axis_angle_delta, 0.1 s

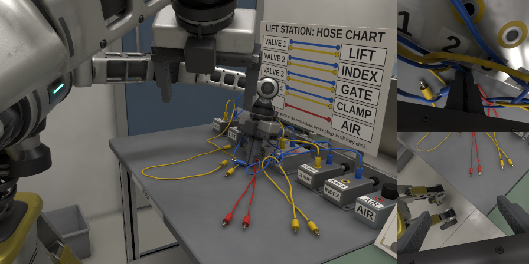R 358 -206 318, 10 51 -85, 96 -28 -5, 100. L 552 233 19, -21 -14 -97, 56 -83 0, 3. Base. Camera 287 -673 431, 12 94 -33, 99 -12 0

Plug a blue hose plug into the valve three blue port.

right position: 0.0 0.0 0.0
left position: 0.0 0.0 -0.1; rotation: -0.85 0.52 -0.02 0.1; gripper: 0.0
base: 0.0 0.0 0.0
